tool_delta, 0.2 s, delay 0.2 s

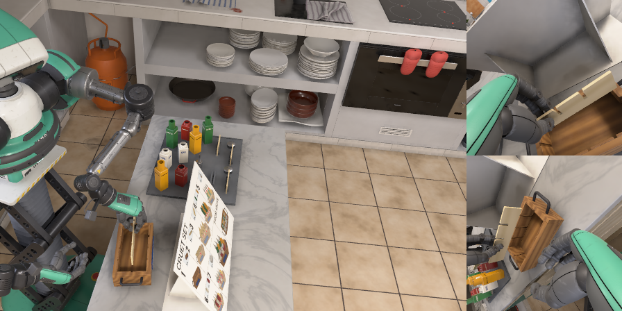R -362 1093 782, 30 7 95, 63 74 -26, 30, tips 15 24 125, 21 70 125, 4 69 125, -12 70 122, -28 72 109. L -217 1100 886, 8 100 1, -99 8 -9, 0, tips 15 -39 124, 24 -53 125, 5 -53 125, -10 -43 56, -22 -42 51. Base. Camera 1232, 6 66 75, 100 -9 0

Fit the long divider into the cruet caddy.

R500500500500500500501t500500500m500500500r500500500l500499500 L501503525499500500500t502481492i497511495m500510495r500500500l500500500 B500500500
